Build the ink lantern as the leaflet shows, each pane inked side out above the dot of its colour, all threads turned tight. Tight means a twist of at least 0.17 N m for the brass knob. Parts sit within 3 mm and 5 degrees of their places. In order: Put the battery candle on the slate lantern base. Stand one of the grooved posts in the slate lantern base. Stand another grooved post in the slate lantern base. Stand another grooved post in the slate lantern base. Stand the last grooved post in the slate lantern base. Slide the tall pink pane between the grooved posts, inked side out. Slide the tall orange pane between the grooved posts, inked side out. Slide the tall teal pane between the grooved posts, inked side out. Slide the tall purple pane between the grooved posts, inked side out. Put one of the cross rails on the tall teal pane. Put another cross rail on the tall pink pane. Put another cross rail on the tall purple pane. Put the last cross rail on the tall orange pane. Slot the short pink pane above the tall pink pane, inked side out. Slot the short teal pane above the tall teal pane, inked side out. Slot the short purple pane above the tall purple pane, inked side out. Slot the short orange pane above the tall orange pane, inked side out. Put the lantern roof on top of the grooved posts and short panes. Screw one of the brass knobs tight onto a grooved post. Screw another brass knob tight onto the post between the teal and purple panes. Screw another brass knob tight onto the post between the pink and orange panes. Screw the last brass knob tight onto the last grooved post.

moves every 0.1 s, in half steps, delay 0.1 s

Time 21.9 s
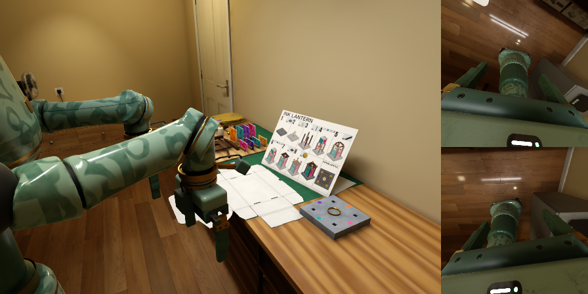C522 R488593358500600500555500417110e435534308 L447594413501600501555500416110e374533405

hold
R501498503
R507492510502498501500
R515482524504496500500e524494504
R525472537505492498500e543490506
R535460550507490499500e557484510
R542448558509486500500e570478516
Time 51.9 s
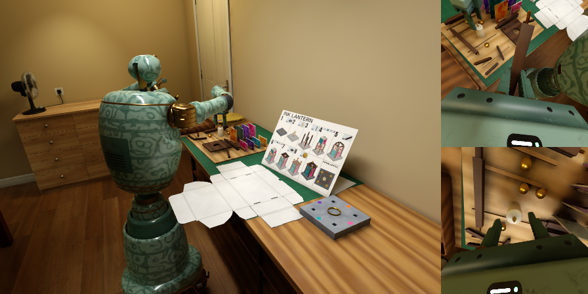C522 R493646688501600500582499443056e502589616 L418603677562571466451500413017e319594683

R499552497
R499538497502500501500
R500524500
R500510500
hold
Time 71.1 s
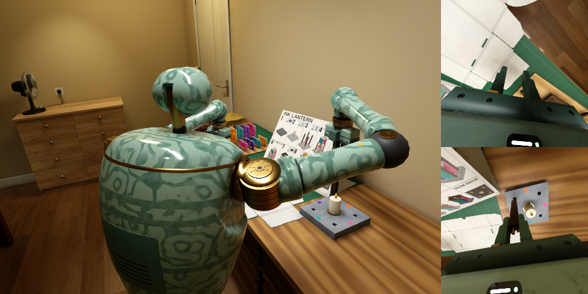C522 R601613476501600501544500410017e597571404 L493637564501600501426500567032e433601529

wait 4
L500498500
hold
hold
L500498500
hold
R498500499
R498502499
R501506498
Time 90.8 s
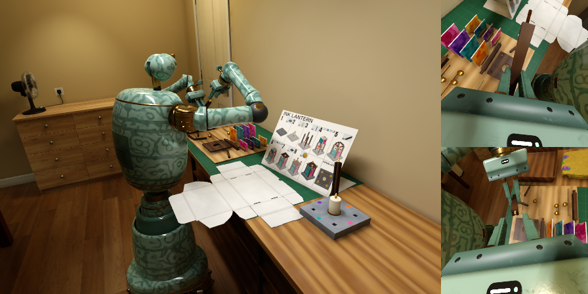C522 R485583632452571552573500568034e538586550 L472605647547571448426500432017e388598705

R498498499 L498498499
hold
hold
R492508508
R484518517502502501500
R477526523
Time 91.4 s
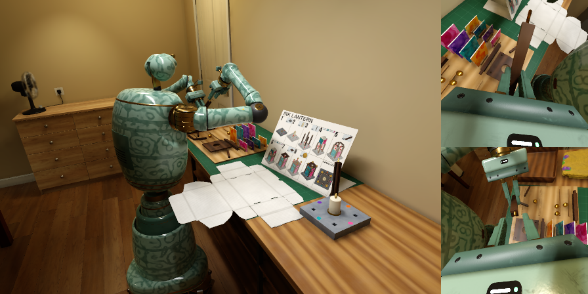C522 R484585634452570552574500568034e537587551 L472605647547571448426500433017e388598705

R476528524
R476530524502500501500
R478530521
R482522516
R489514510
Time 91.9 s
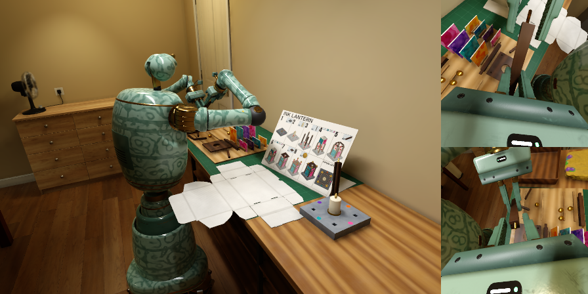C522 R478593640452570553574500567034e536592557 L472605647547571448426500433017e388598705

hold
hold
hold
R498498499500500500466
hold
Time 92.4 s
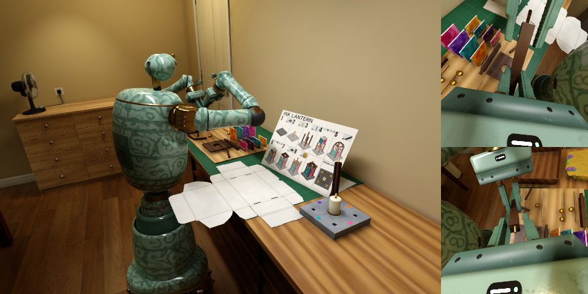C522 R477594641452570553574500567017e536592558 L472605647548571448426500433017e388598705

R500500500
R500500500
hold
hold
L498498499500500500521
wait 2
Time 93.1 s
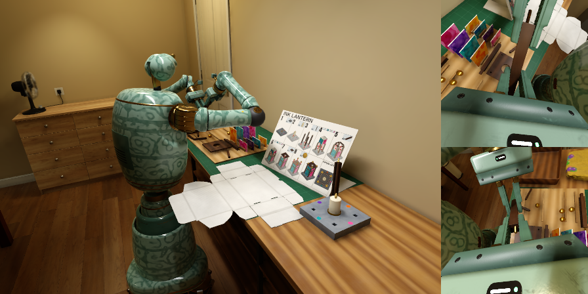C522 R478594641452570553574500567017e536593558 L472605647547571448426500432038e388598705

hold
L498496505
L493488516502502501500
R514500493490510502500 L498500525504504502500
R539504480473530506500 L515528526507508503500
R563508471459546508500 L533558524508512506500
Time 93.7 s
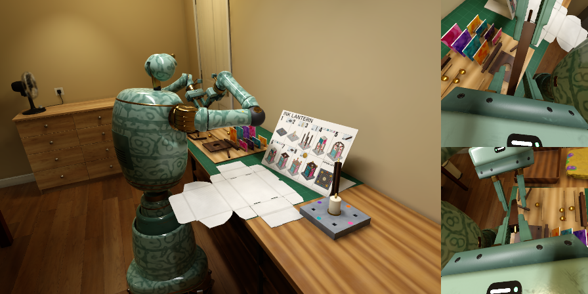C522 R481594639455573551580507560017e537589555 L472606652545573448424501435038e388598705

R575510463451552511500 L548582521510514507500
R578510462449556510500 L555594520513516506500
R578510462453560508500 L556598521513516506500
R579508461455562504500 L558598522513516506486
R579508461457564503500 L558598522513514506500
